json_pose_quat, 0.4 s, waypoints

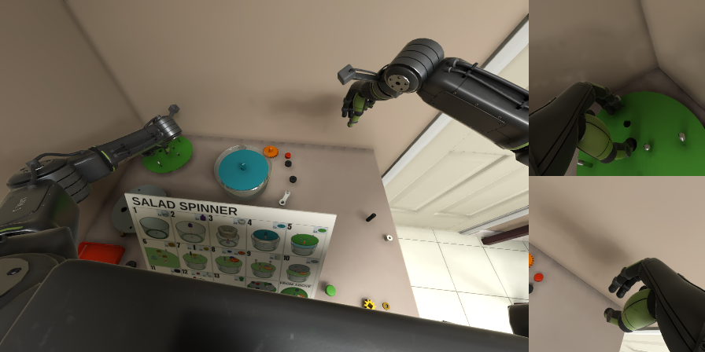R 573 -164 240, 0 0 -100, 99 10 0, 24, tips 15 27 125, 24 66 126, 6 66 125, -10 41 66, -21 39 60. L 537 504 23, 17 15 -97, 5 -99 -14, 52, tips 16 -13 124, 23 -80 125, 6 -80 125, -10 -40 66, -22 -39 60. Base. Head 9 56. Camera 93 11 609, 55 8 -83, 15 -99 0
{"right": {"position": [0.573, -0.164, 0.240], "rotation": [0.001, -0.669, -0.743, -0.002], "gripper": 0.024, "thumb": [0.015, 0.027, 0.125], "index": [0.024, 0.066, 0.126], "middle": [0.006, 0.066, 0.125], "ring": [-0.010, 0.041, 0.066], "little": [-0.021, 0.039, 0.060]}, "left": {"position": [0.537, 0.504, 0.023], "rotation": [0.074, -0.994, -0.016, -0.085], "gripper": 0.052, "thumb": [0.016, -0.013, 0.124], "index": [0.023, -0.080, 0.125], "middle": [0.006, -0.080, 0.125], "ring": [-0.010, -0.040, 0.066], "little": [-0.022, -0.039, 0.060]}, "base": [0.000, 0.000, 0.000], "head": [0.150, 0.978]}

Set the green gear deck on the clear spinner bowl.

{"right": {"position": [0.573, -0.163, 0.241], "gripper": 0.023, "index": [0.024, 0.067, 0.126]}, "left": {"position": [0.546, 0.499, 0.022], "rotation": [0.056, -0.986, 0.134, -0.079], "thumb": [0.015, -0.013, 0.124], "index": [0.024, -0.080, 0.125], "middle": [0.007, -0.080, 0.126], "ring": [-0.010, -0.040, 0.067], "little": [-0.021, -0.039, 0.060]}}
